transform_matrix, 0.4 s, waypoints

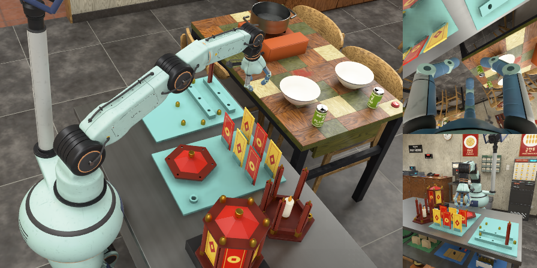R 743 162 1074, 29 6 -96, 83 49 28, 47, tips 0 -31 147, 27 15 147, -27 16 146. Base. Camera -226 -991 2186, 39 61 -69, 88 -48 8
matrix: -0.482 0.828 0.285 0.743 0.871 0.488 0.056 0.162 -0.093 0.276 -0.957 1.074; gripper: 0.047; thumb: 0.000 -0.031 0.147; index: 0.027 0.015 0.147; middle: -0.027 0.016 0.146
base: 0.000 0.000 0.000

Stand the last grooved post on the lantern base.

middle: -0.028 0.016 0.147
base: 0.000 0.067 -0.003
